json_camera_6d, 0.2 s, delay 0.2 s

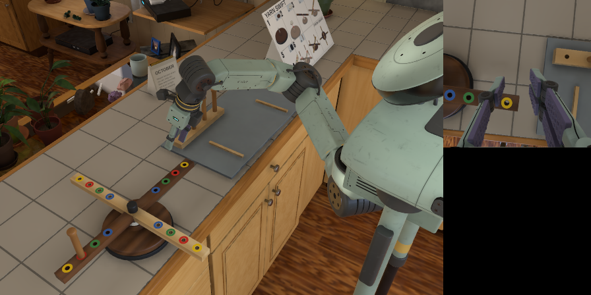R -133 -23 1161, -30 61 73, 47 -57 67, 38. Base. Camera 869, -3 -76 -64
{"arm": {"position": [-0.133, -0.023, 1.161], "rotation": [-0.829, -0.548, 0.111, 0.470, -0.575, 0.670], "gripper": 0.038}, "base": [0.000, 0.000, 0.000]}

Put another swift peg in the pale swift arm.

{"arm": {"position": [-0.087, -0.087, 1.235], "rotation": [-0.749, -0.632, 0.202, 0.604, -0.525, 0.599], "gripper": 0.038}, "base": [0.000, 0.000, 0.000]}
